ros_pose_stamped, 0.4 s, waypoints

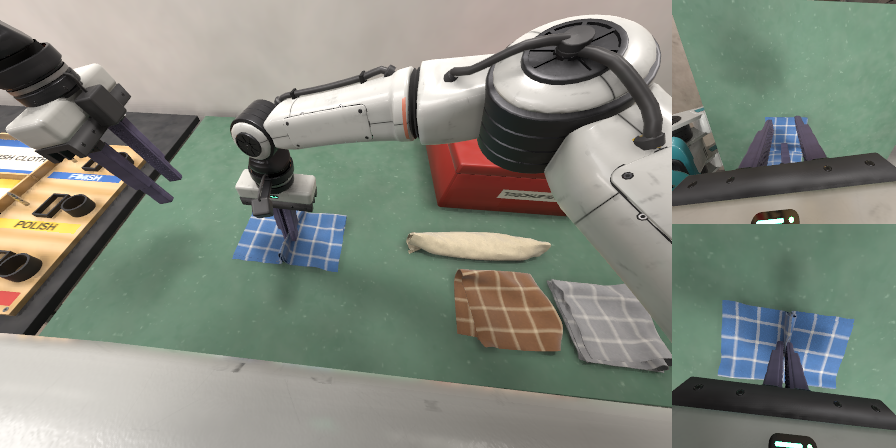R 422 138 822, 0 0 -100, 4 100 0, 5. L 406 332 971, 8 -18 -98, 99 16 5, 40. Base. Head 6 54. Camera 142 7 1267, 58 6 -81, 10 -99 0
right_pose: {position: {x: 0.4220, y: 0.1381, z: 0.8219}, orientation: {x: 0.020, y: 1.000, z: 0.000, w: 0.002}}
right_gripper: {position: 0.0048}
left_pose: {position: {x: 0.4062, y: 0.3316, z: 0.9714}, orientation: {x: 0.648, y: 0.755, z: -0.041, w: 0.090}}
left_gripper: {position: 0.0403}
base: {forward: 0.0000, left: 0.0000, turn_left: 0.000}
head: {pan: 0.101, tilt: 0.950}

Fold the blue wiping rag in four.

right_pose: {position: {x: 0.4210, y: 0.1382, z: 0.8455}, orientation: {x: 0.016, y: 1.000, z: 0.000, w: 0.002}}
right_gripper: {position: 0.0067}
left_pose: {position: {x: 0.4059, y: 0.3315, z: 0.9710}, orientation: {x: 0.648, y: 0.755, z: -0.041, w: 0.090}}
base: {forward: 0.0003, left: -0.0001, turn_left: 0.000}
